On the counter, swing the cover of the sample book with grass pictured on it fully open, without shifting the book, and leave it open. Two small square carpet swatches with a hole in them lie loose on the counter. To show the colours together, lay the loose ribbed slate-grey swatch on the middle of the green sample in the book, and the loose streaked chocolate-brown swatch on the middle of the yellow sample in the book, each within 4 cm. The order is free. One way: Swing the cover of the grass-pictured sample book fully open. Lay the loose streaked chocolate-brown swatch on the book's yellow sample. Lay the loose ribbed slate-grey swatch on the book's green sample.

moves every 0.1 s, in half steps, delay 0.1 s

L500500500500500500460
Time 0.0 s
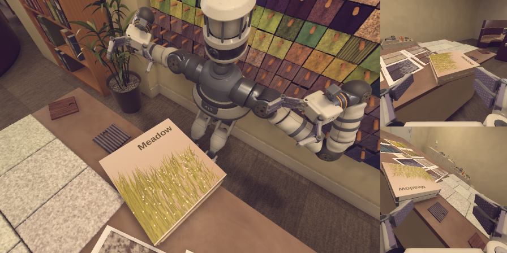C553 R453592387486529405410456500120e434625479 L571593327411529464463500593120e644639337

L483494494499498499460
L455486483497496494460
L425482471497494492500
L401482461496494496460
L388486451494494503460
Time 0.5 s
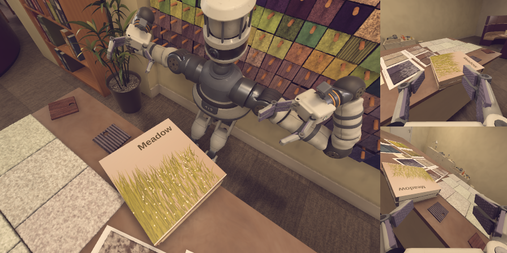C553 R453592388486529405410456500120e434625479 L561590323414533462460503592080e645630336

L388494446494494511460
L392500441493498524460
L399504440493502535460
L419504445493508544463
L443502455492512551500
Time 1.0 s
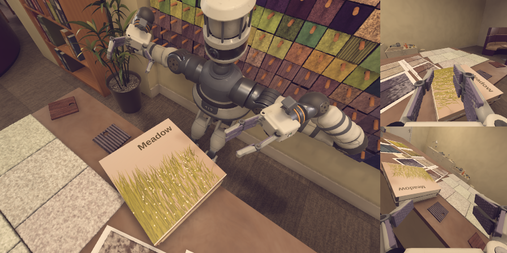C553 R453592387485529405410456501120e434625479 L532589307410514460459499591040e642615331

L470504473492518554500
L491506492489522551500
L509512517486530545500
L517520539482534535500
L524522547480532526500
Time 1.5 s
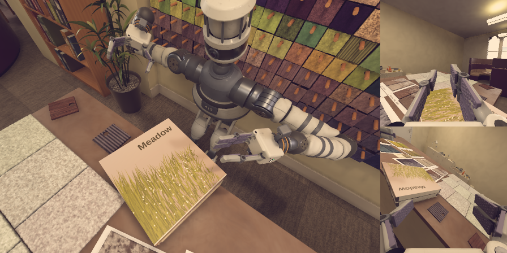C553 R453592387486529405410456500120e434625479 L529591306405477477478494597030e644626334

L522524547480528514500
L517530548480528503500
L512540554477530489500
L506550557474534475500
L496554555471534463500e497480494
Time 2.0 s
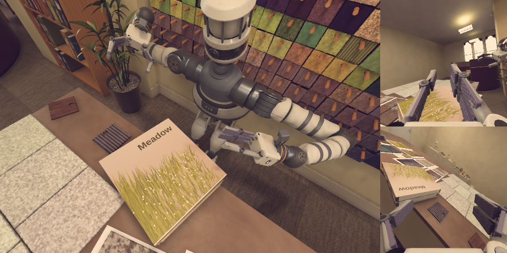C553 R453592387486529405410456500120e434625479 L534600320404474510507514599030e650626342

L489552545471530458500e487484479
L485542533476522459500e480484472
L486526520483514469500e483484472
L490514510490508482500
hold
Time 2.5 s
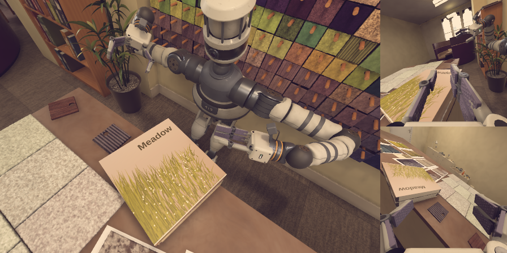C553 R453592387486529405410456500120e434625479 L531609328404504529529525592030e647622336

L500500500
hold
hold
L500518503482502507500
L503536506462502516500
L501542507453502519500
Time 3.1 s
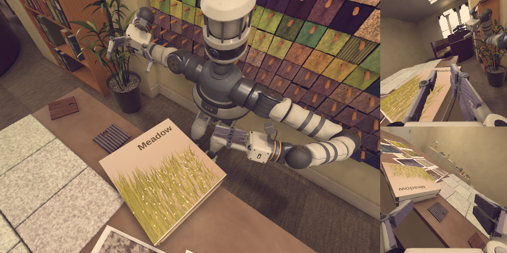C553 R453592387486529405410456500120e434625479 L531612328405504530529538588030e647623337

L501540507453502519500
L499538507452502517500
L499536507451502519500
L496532507451500519500
L494530509452500517500
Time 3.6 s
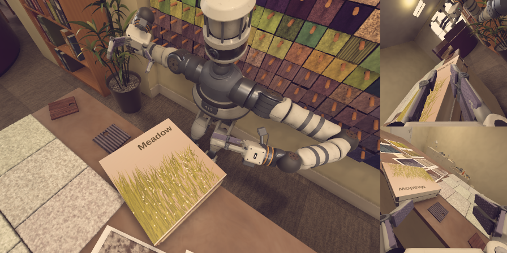C553 R453592387486529405410456500120e434625479 L531621330405501530521571567030e648625339

L492528509452500517500
L490526510451500519500
L489522509451500519500
L487520510452500517500
L485518510452498517500
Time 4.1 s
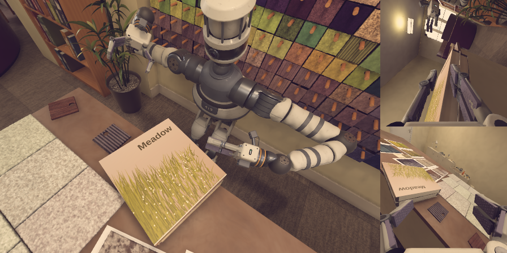C553 R453592387486529405410456500120e434625479 L528627332405497530507594532030e647626338

L483516511455498517500
L479512513468498513500
L473510513480500509500
L472508509
L473502502
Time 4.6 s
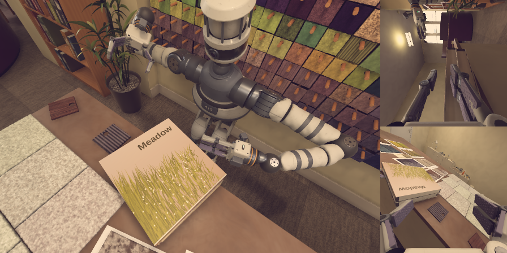C553 R453592387486529405410456500120e434625479 L522631335405495530496600504030e643624331

L483494497501498501500
L493488499503498503500
L500478500506500506500
L501468499509500508500
L503460494511500511500
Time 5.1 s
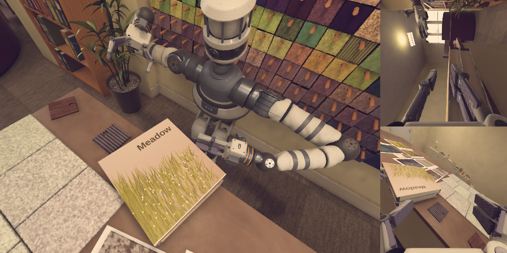C553 R453592387486529405410456500120e434625479 L520627335405491529493599508031e641622329

L503454491514500514500
L501450484516500515500
L498452479516500515500
L498466482
hold
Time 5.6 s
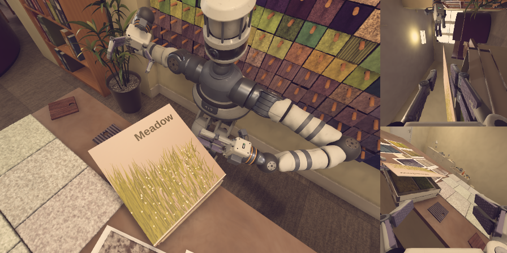C553 R453592387486529405410456500120e434625479 L520616332407477528482597519030e640621328

hold
hold
L503488491514500506500
L506474483527498513500
L511462474540498517500
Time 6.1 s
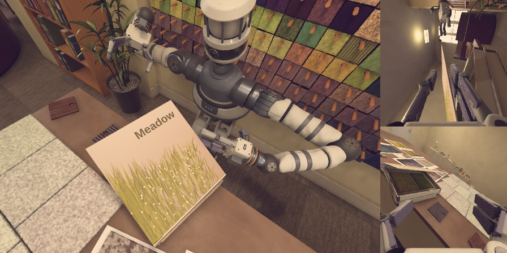C553 R453592388486529405410456500120e434625479 L521614331407473526480595525031e640621328

L515456470545500519500
L522454466552500521500
L525456463552500521500
L531458460552502521500
L534462457552506521500
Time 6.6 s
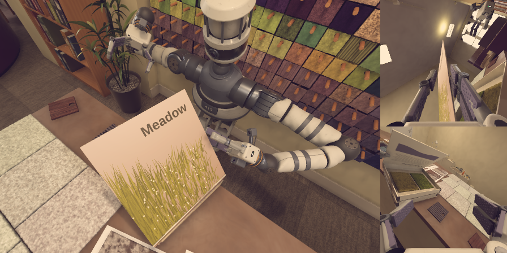C553 R453592388486529405410456500120e434625479 L526602321414449508465569563030e641622329

L536466455554508519500
L539470452554510517500
L542476449552510518500
L545482446552510518500
L545490443552510521500
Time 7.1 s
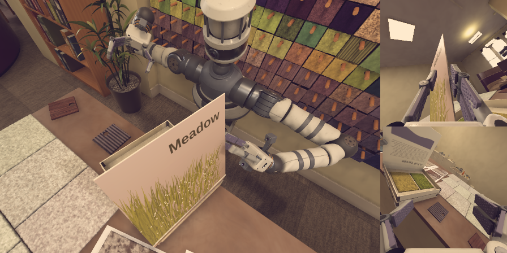C553 R453592388486529405410456500120e434625479 L535596310422438490463532587030e644625333

L546496442552508521500e513512521
L546504442552504521500e514508523
L548512440551502519500
L546520442552502518500
L542526443554502517500
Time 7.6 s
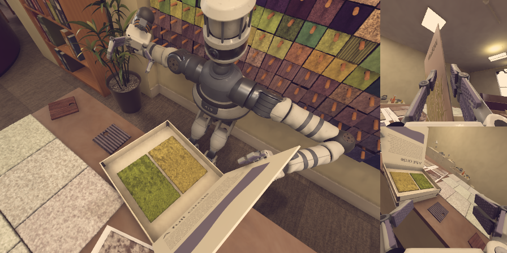C553 R453592387486529405410456500120e434625479 L548597294433436462468479592030e649629341

L539532446554504517500
L536538449554506517500
L534546452552508518500
L532552456552508521500
L529560462552508521500
